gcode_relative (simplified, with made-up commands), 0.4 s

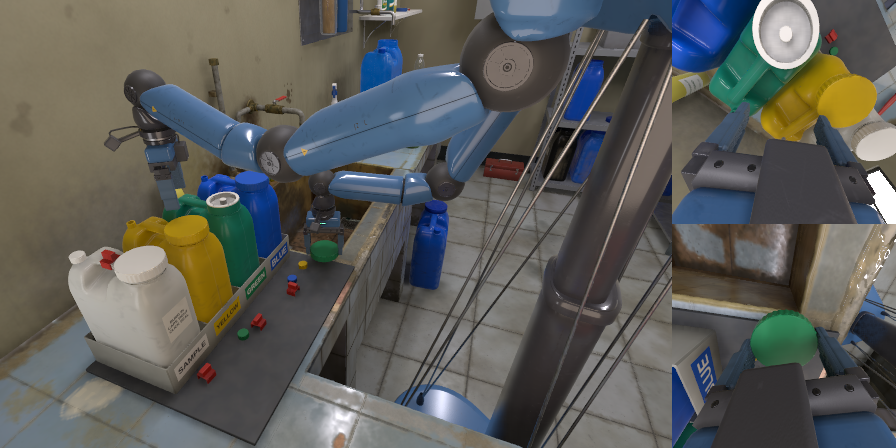R 492 -92 374, 0 0 -100, -90 -45 0, 86. L 696 210 655, -1 0 -100, -66 75 0, 94. Base. Camera 20 689 1039, 41 -74 -53, -88 -48 -1

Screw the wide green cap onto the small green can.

T1 G91 G1 X0.0 Y0.0 Z0.0 A0.0 B0.0 C0.0 S75.9
M100 (base) 41.8 13.4 -5.0
